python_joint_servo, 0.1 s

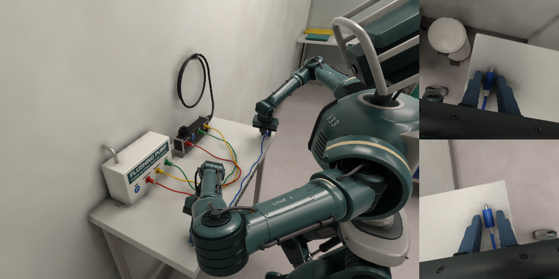R joints 100 55 -123 118 69 -92 154, 384 -346 865, 2 -50 -87, -100 -3 0, 24. L joints 91 55 -112 118 69 -98 154, 383 330 868, -1 48 -88, 100 -2 -2, 24. Torso joints 377. Base. Camera 136 697 1508, 40 -74 -55, -88 -47 -1
right.servo_j([1.739, 0.964, -2.151, 2.063, 1.197, -1.605, 2.688])
right.gripper.move(0.024)
left.servo_j([1.594, 0.968, -1.954, 2.052, 1.197, -1.702, 2.680])
left.gripper.move(0.024)
torso.move(0.377)
base.move(0.000, 0.000, 0.000)

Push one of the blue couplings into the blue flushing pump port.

right.servo_j([1.736, 0.964, -2.152, 2.060, 1.193, -1.598, 2.689])
left.servo_j([1.590, 0.963, -1.956, 2.048, 1.196, -1.700, 2.683])
